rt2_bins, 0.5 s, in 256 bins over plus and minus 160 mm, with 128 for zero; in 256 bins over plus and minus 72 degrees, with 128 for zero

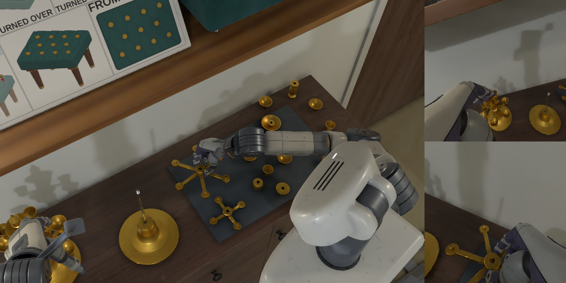R 536 -98 115, 3 43 -90, 100 -7 -1, 13, tips 14 26 125, 15 65 126, 7 44 65, -9 41 58, -21 41 52. L 401 361 521, 0 -34 -94, -100 0 0, 96, tips 15 12 123, 21 -106 124, 4 -106 125, -13 -107 122, -28 -104 102. Base. Camera -28 391 1351, 41 -39 -83, -68 -73 1

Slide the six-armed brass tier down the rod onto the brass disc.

0 114 188 196 128 128 144 255 129 128 128 128 128 128 128 129 127 127 129 127 128 128 128 128 128 128 128 128 128 0 128 128 128 128 128 128 128 128 128 128 128 128 128 128 128 128 128 128
